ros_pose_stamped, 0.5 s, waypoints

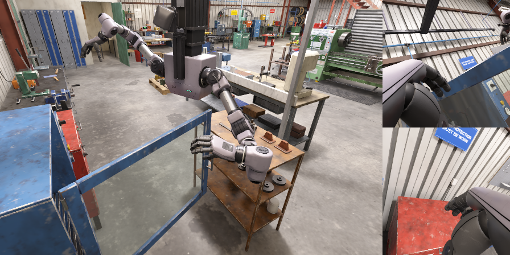R 354 -501 1574, 23 -6 -97, 49 -85 17, 96, tips 15 -12 123, 26 105 124, 5 106 125, -16 106 122, -40 102 103. L 523 437 1369, 22 -79 -57, -32 49 -81, 60, tips 15 -10 125, 24 -84 126, 5 -84 125, -14 -85 122, -36 -84 110. Base. Camera 1078 794 1842, -71 -51 -49, -59 81 1
right_pose: {position: {x: 0.3535, y: -0.5007, z: 1.5735}, orientation: {x: 0.957, y: 0.264, z: 0.106, w: 0.058}}
right_gripper: {position: 0.0960}
right_thumb: {thumb_x: 0.0150, thumb_y: -0.0120, thumb_z: 0.1231}
right_index: {index_x: 0.0259, index_y: 0.1054, index_z: 0.1244}
right_middle: {middle_x: 0.0050, middle_y: 0.1063, middle_z: 0.1253}
right_ring: {ring_x: -0.0161, ring_y: 0.1062, ring_z: 0.1217}
right_little: {little_x: -0.0397, little_y: 0.1020, little_z: 0.1032}
left_pose: {position: {x: 0.5227, y: 0.4369, z: 1.3686}, orientation: {x: -0.197, y: 0.863, z: -0.464, w: 0.020}}
left_gripper: {position: 0.0596}
left_thumb: {thumb_x: 0.0151, thumb_y: -0.0096, thumb_z: 0.1245}
left_index: {index_x: 0.0238, index_y: -0.0840, index_z: 0.1258}
left_middle: {middle_x: 0.0050, middle_y: -0.0843, middle_z: 0.1253}
left_ring: {ring_x: -0.0142, ring_y: -0.0846, ring_z: 0.1217}
left_little: {little_x: -0.0359, little_y: -0.0845, little_z: 0.1096}
base: {forward: 0.0000, left: 0.0000, turn_left: 0.000}

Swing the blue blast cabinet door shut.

right_pose: {position: {x: 0.3535, y: -0.5007, z: 1.5736}, orientation: {x: 0.957, y: 0.264, z: 0.106, w: 0.059}}
left_pose: {position: {x: 0.5249, y: 0.3998, z: 1.3702}, orientation: {x: -0.197, y: 0.863, z: -0.464, w: 0.020}}
left_gripper: {position: 0.0592}
left_thumb: {thumb_x: 0.0152, thumb_y: -0.0093, thumb_z: 0.1245}
left_index: {index_x: 0.0239, index_y: -0.0838, index_z: 0.1258}
left_middle: {middle_x: 0.0050, middle_y: -0.0841, middle_z: 0.1253}
left_ring: {ring_x: -0.0145, ring_y: -0.0849, ring_z: 0.1217}
left_little: {little_x: -0.0364, little_y: -0.0846, little_z: 0.1098}
base: {forward: 0.0001, left: 0.0000, turn_left: 0.000}
